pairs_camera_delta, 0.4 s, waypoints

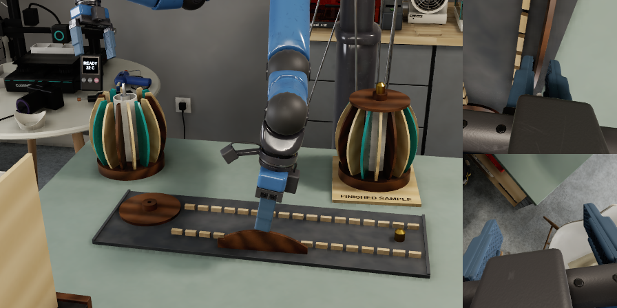R -365 -273 1786, 16 98 -10, -66 3 -75, 94. L 61 126 1252, -15 88 46, -17 43 -89, 17. Base. Camera 1593, -2 -90 -43

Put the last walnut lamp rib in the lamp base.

R: position x=+0 y=+0 z=+0 | L: position x=-1 y=+32 z=+15 rotation rx=+0.0 ry=+0.1 rz=-0.1 | base forward=+0 left=+0 turn_left=+0.0
